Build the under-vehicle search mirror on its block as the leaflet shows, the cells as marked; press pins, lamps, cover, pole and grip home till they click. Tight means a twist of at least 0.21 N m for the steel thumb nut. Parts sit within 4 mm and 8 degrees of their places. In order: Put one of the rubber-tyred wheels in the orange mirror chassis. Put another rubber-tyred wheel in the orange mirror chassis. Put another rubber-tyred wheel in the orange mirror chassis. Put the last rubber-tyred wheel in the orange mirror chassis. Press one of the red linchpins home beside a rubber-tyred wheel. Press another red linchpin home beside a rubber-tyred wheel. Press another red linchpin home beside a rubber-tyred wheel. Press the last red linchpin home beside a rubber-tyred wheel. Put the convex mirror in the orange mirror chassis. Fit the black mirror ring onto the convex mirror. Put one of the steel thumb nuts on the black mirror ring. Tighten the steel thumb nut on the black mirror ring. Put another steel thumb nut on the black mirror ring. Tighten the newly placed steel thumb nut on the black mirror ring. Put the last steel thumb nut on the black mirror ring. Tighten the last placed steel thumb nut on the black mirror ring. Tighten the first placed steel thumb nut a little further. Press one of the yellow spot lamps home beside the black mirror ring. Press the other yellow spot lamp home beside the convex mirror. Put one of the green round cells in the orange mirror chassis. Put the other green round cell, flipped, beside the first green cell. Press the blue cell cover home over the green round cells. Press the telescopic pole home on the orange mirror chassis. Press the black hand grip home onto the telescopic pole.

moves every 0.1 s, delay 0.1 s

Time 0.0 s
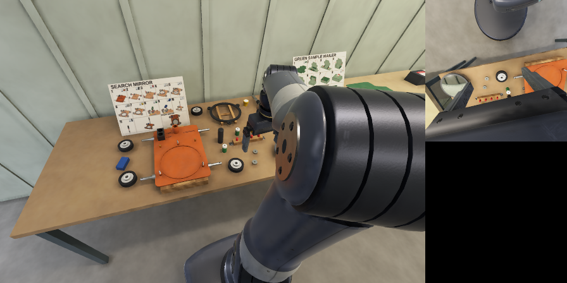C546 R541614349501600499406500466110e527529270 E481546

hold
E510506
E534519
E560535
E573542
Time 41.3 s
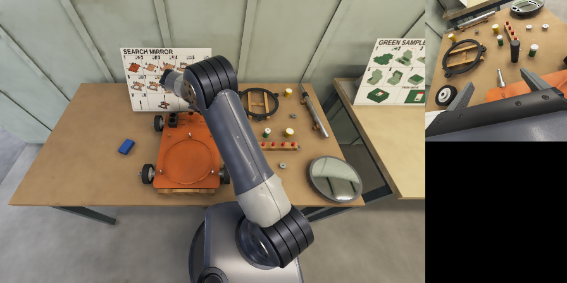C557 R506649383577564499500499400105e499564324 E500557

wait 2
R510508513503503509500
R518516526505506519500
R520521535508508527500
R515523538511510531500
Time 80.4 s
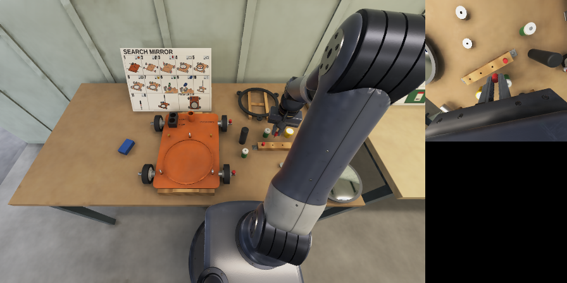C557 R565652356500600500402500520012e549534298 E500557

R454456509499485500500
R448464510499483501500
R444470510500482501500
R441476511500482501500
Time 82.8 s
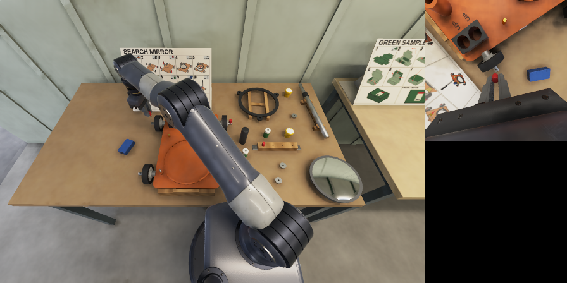C557 R428656381501600499475499403012e484578321 E500557

hold
hold
hold
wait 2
R502500499
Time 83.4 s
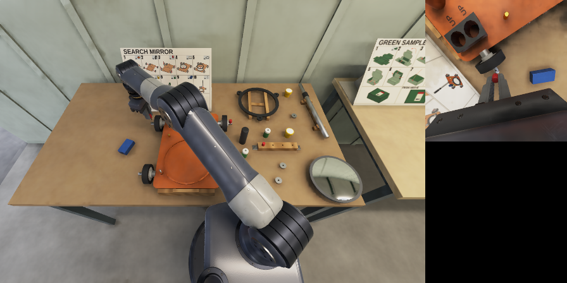C557 R427659382501600500475500403012e483580322 E500557

hold
hold
hold
R500504500
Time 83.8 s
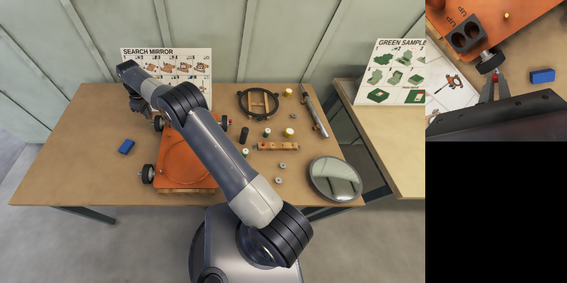C557 R428659381501600499475500403012e483579322 E500557

R499509500
R499512500
R500512500
R500507500
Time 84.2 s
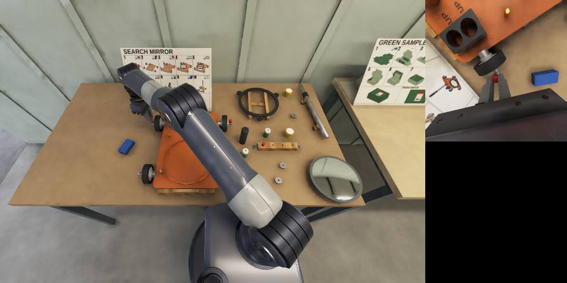C557 R427663382501600499475500403012e482581322 E500557

R501502500500500501500
R501500499
hold
R501501500
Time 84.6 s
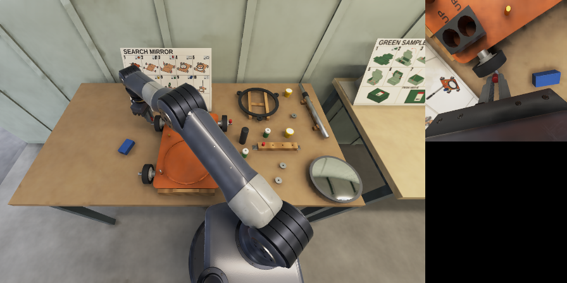C557 R427665381500600499475499403012e482582322 E500557

R501506500
R501511500
R501513500
R501512500
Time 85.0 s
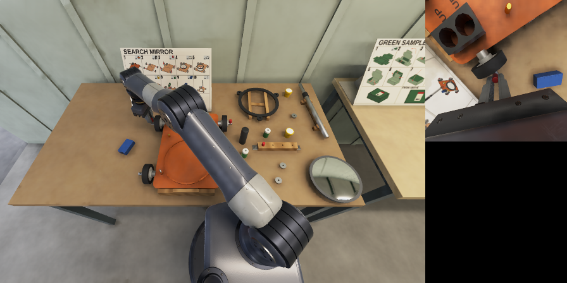C557 R427667382500600499475499403012e482583323 E500557

hold
hold
R501502500
R501499500
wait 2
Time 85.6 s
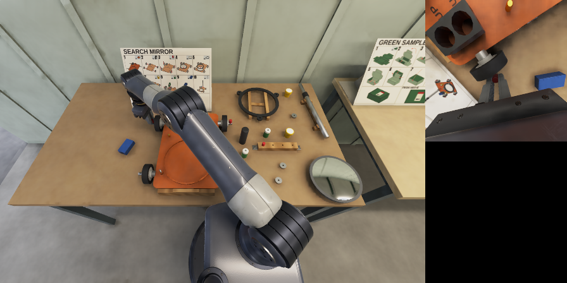C557 R427669382500600499475499403012e482584323 E500557

R501499500500500500514
hold
hold
hold
hold
